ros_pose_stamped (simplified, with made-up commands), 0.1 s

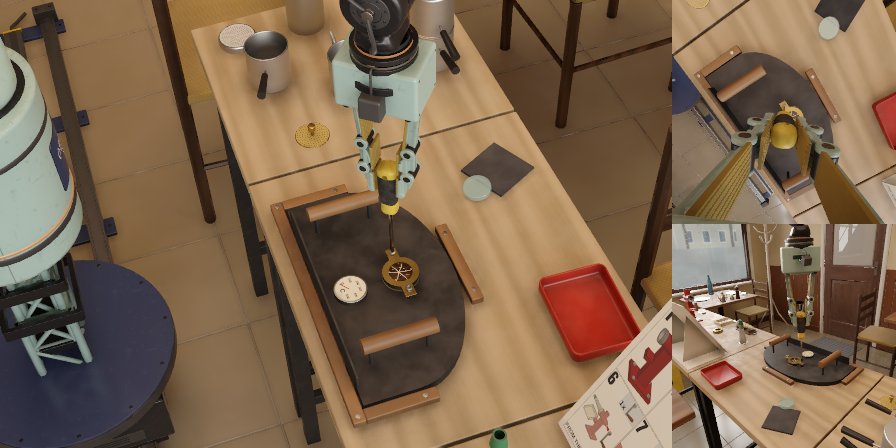R 616 -469 213, 0 0 -100, 77 -64 0, 31. Camera 283 -1513 1411, 15 63 -76, 95 -30 -6
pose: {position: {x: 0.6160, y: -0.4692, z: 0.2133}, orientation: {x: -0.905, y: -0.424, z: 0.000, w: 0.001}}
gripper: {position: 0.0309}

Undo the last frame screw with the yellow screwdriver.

pose: {position: {x: 0.6160, y: -0.4692, z: 0.2113}, orientation: {x: -0.810, y: -0.586, z: 0.001, w: 0.001}}
gripper: {position: 0.0198}
